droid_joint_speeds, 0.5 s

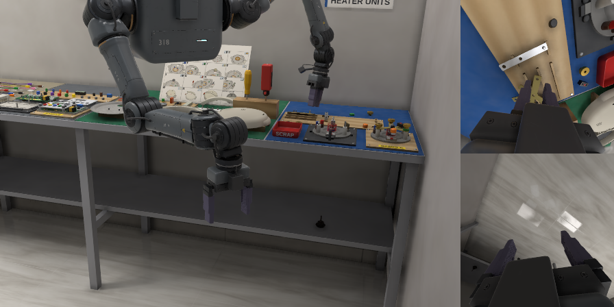R joints 30 -7 -11 69 0 -100 13, 587 -119 -3, 0 0 -100, 0 -100 0, 94. L joints 20 124 -106 104 -7 30 93, -11 648 66, 4 -20 -98, 24 -95 20, 26. Torso joints 538. Base. Camera 1499 -656 531, -81 48 -34, 50 86 2

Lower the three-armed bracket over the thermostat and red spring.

[0.00, 0.00, 0.00, 0.00, 0.00, 0.00, 0.00, 0.00, 0.05, -0.15, -0.08, -0.06, 0.04, -0.10, 0.02, 0.72, 0.000, 0.000, 0.000, 0.000]
